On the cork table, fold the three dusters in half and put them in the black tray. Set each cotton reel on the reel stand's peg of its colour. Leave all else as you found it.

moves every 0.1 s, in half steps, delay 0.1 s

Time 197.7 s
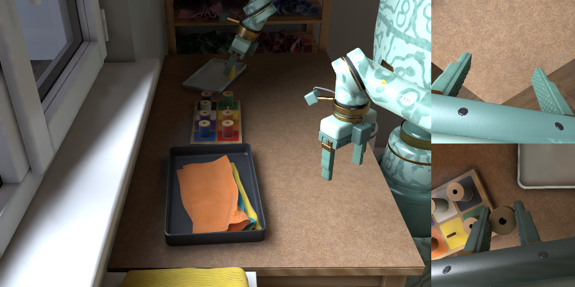C534 R503660585458590510524500597030e552568633 L557654451500600500583500556080e615611409

R494502438500486500500
R495502439498488501500
R496504444498488501500
R497504448500488500500
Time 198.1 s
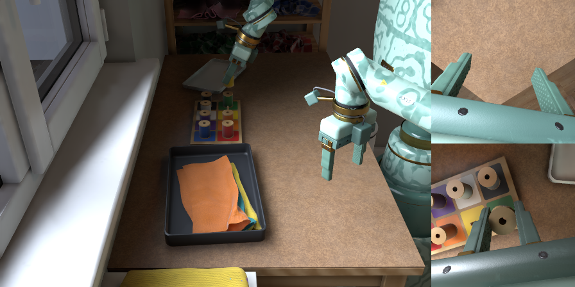C534 R502661572457590506514500599030e547570625 L557654451500600500583500556080e615611409

R496504454500490500500
R496504461500492500500
R496504468500494500500
R500502473500494500500
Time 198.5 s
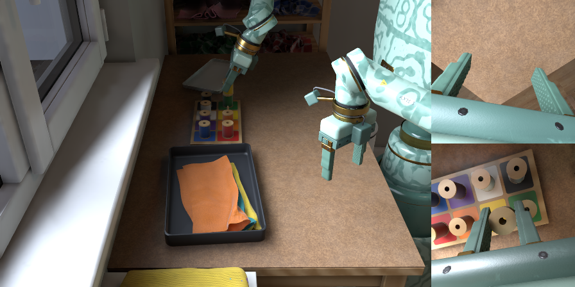C534 R501662562456590503507500600030e543571618 L557654451500600500583500556080e615611409

R499502478500494500500
R498500484
R499500491
hold
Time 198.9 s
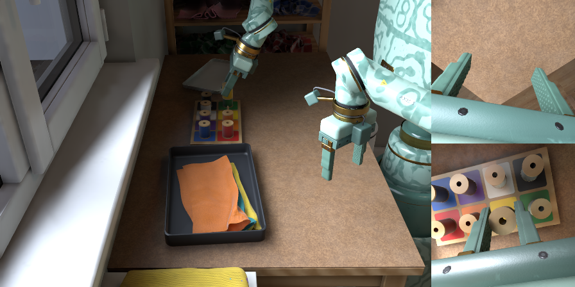C534 R500662557456590502503500600030e541572614 L557654451500600500583500556080e615611409

hold
hold
R502500499
R502504499
R502508499
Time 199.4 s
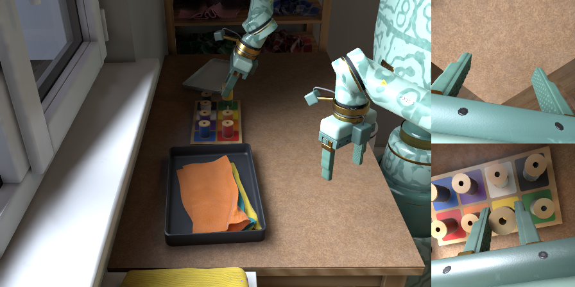C534 R500663556456590501504500600030e541572614 L557654451500600500583500556080e615611409

R502512499
R502514499
R502516499
R502518499
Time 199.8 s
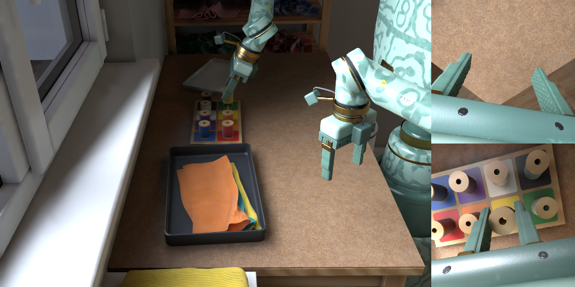C534 R500665556456590502504500600030e541574613 L557654451500600500583500556080e615611409

R502518499
R501518502
R501518502
R500518500
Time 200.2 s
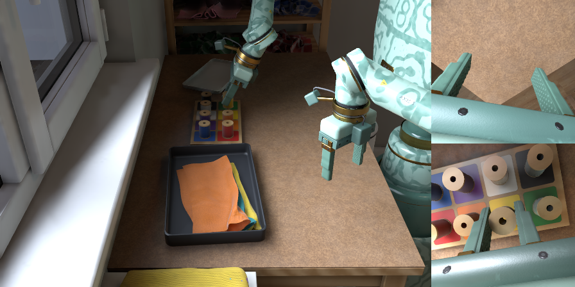C534 R501670556456590502504500600030e541577612 L557654451500600500583500556080e615611409

R500518500
R500518500
R502518499
R500516500
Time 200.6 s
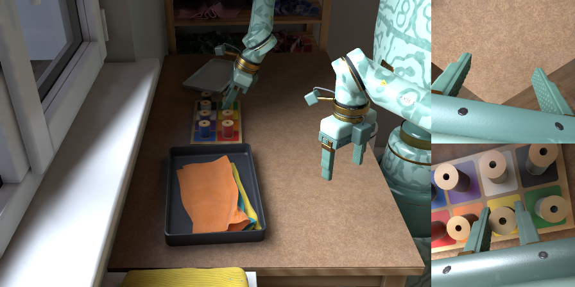C534 R501674556456590502504500600030e542579611 L557654451500600500583500556080e615611409

R500512500
R500508500
hold
R501502502
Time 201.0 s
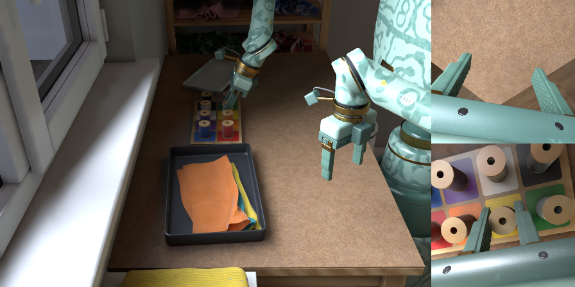C534 R500676556456590501503500600030e542581610 L557654451500600500583500556080e615611409

hold
hold
R500500500500500500512
hold
hold
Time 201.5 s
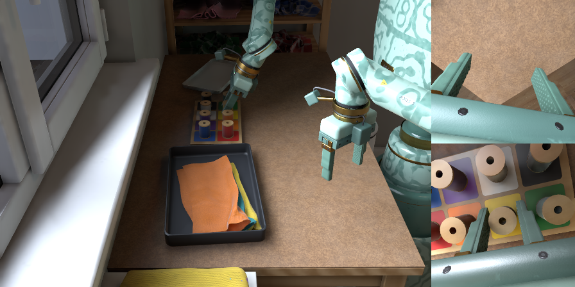C534 R500677556456590501504500600042e542582610 L557654451500600500583500556080e615611409

hold
R504494499
R507488500
R510480500
R513474501
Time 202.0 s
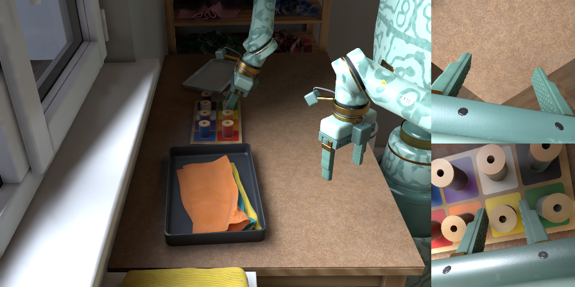C534 R501676556456590501504500600042e542581610 L557654451500600500583500556080e615611409

R514470499
R517468500
R517464500
R517464500500500500503
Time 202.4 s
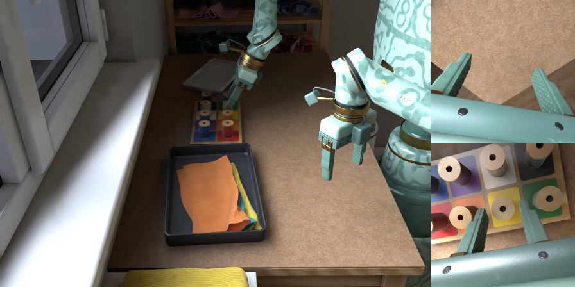C534 R504670556456590501504500600042e542577613 L557654451500600500583500556080e615611409

R520464500
R523464501500500500511
R525462504
R527462507500500500514
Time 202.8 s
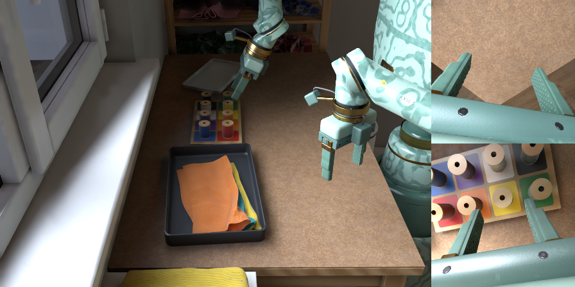C534 R508662556456590501503500600056e542572616 L557654451500600500583500556080e615611409

R531462509
R535460511500500500514
R539460516
R540460518502500499507
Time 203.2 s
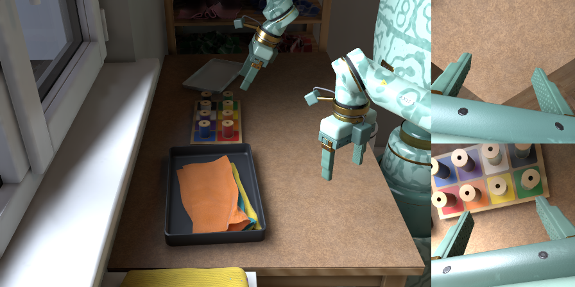C534 R515654558456590501503501600084e543567620 L557654451500600500583500556080e615611409

R541462519
R540466521
R532474516
R523480511
